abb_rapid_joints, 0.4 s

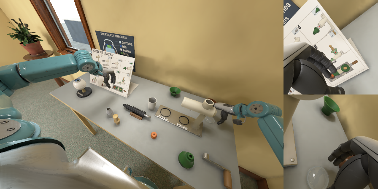R joints 54 26 -37 68 58 -65 -24, 613 -201 44, 0 0 -100, 74 67 0, 70, tips 15 4 124, 21 89 125, 4 89 125. L joints 61 86 -58 117 60 -62 48, 460 431 172, 0 1 -100, -98 -19 0, 32, tips 15 -23 125, 21 -70 125, 4 -70 125. Torso joints 345. Base. Camera 128 38 544, 63 33 -70, 46 -89 0
T_ROB_R: MoveAbsJ [53.6,26.1,-36.9,67.8,58.4,-65.1,-24.3], vmax, fine, tool0;
T_ROB_R: g_MoveTo 69.7;
T_ROB_R: Set_thumb [15.1,4.4,124.2];
T_ROB_R: Set_index [20.9,88.9,125.4];
T_ROB_R: Set_middle [3.9,89.3,125.3];
T_ROB_L: MoveAbsJ [61.3,86.5,-57.8,117.2,60.3,-62.3,48.0], vmax, fine, tool0;
T_ROB_L: g_MoveTo 31.6;
T_ROB_L: Set_thumb [14.9,-23.2,124.7];
T_ROB_L: Set_index [21.2,-69.6,125.4];
T_ROB_L: Set_middle [3.8,-69.9,125.1];
Set_torso [345.0];
Set_base [0.0,0.0,0.0];

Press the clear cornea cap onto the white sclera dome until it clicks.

T_ROB_R: MoveAbsJ [52.3,24.4,-37.3,63.6,57.8,-61.2,-27.3], vmax, fine, tool0;
T_ROB_R: g_MoveTo 69.8;
T_ROB_R: Set_thumb [15.0,4.4,124.5];
T_ROB_R: Set_index [20.8,89.1,125.4];
T_ROB_R: Set_middle [3.9,89.3,125.6];
T_ROB_L: Set_thumb [15.0,-22.6,124.7];
T_ROB_L: Set_index [21.2,-69.2,125.4];
T_ROB_L: Set_middle [3.9,-70.0,125.3];
Set_base [0.0,0.2,0.0];
